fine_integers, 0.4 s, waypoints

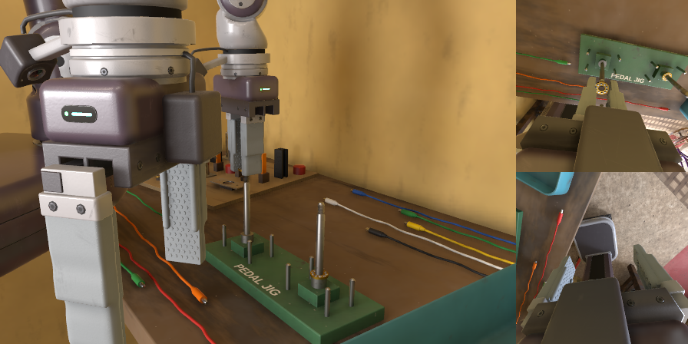R 331 -113 170, 0 0 -100, 0 -100 0, 94. L 273 256 152, 0 1 -100, 77 -64 -1, 20. Base. Camera 470 -338 304, -28 93 -25, 96 29 -1
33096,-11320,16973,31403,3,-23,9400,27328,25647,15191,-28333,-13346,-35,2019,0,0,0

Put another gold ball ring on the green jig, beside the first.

33099,-11320,16972,31409,2,-32,9400,27320,25666,14277,-28345,-13338,-66,0,3,-5,-4
